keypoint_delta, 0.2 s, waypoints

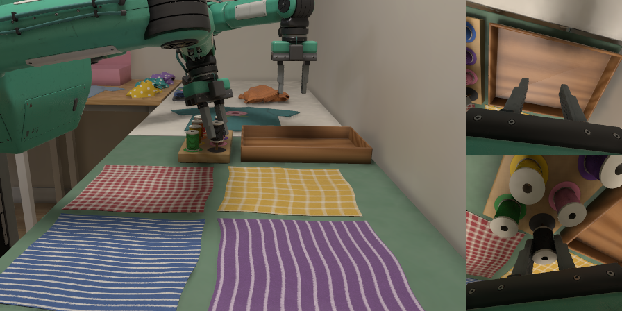R -35 250 1002, 24 94 -25, 73 -1 68, 30. L 155 168 1137, 1 100 0, 100 -1 2, 48. Base. Camera 321, 0 29 96, 100 -1 0

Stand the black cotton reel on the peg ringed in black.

R500506500504499505496499497 L500500500 B500500500
